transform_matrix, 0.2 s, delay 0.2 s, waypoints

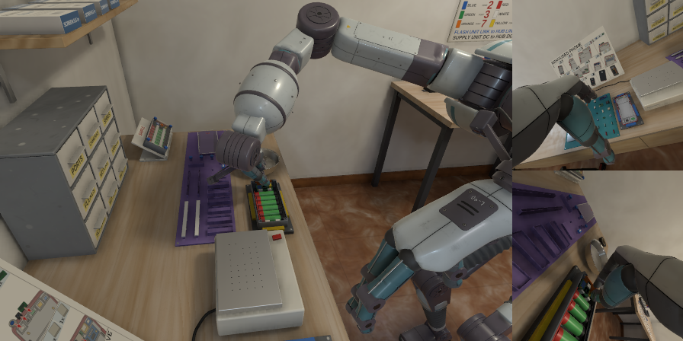R 656 -374 65, -52 -4 -86, -12 -99 11, 0, tips 22 45 153, 25 70 154, 9 56 78. L 665 189 271, 0 0 -100, -100 0 0, 119, tips 22 14 152, 30 -130 154, 6 -130 154. Base. Camera 925 360 621, -26 -79 -56, -95 31 0
right matrix: 0.847 -0.121 -0.517 0.656 -0.163 -0.986 -0.036 -0.374 -0.506 0.115 -0.855 0.065; gripper: 0.000; thumb: 0.022 0.045 0.153; index: 0.025 0.070 0.154; middle: 0.009 0.056 0.078
left matrix: 0.000 -1.000 -0.001 0.665 -1.000 0.000 0.000 0.189 0.000 0.001 -1.000 0.271; gripper: 0.119; thumb: 0.022 0.014 0.152; index: 0.030 -0.130 0.154; middle: 0.006 -0.130 0.154
base: 0.000 0.000 0.000

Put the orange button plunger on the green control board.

right matrix: 0.852 -0.117 -0.510 0.657 -0.163 -0.985 -0.046 -0.375 -0.497 0.123 -0.859 0.058; thumb: 0.023 0.050 0.151; index: 0.026 0.065 0.153
